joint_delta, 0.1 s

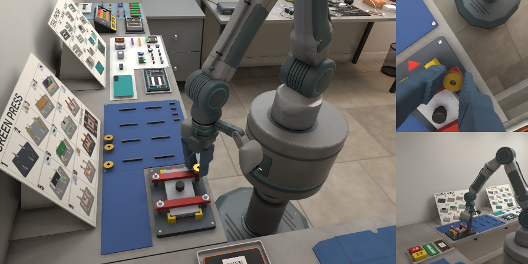R joints -10 20 126 4 34 -18, 440 81 60, -1 4 -100, -41 91 4, 25. Torso joints 106. Base. Camera 754 540 657, -41 -65 -64, -87 49 6

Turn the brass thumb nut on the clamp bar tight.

R503500498507489801492 B500500500
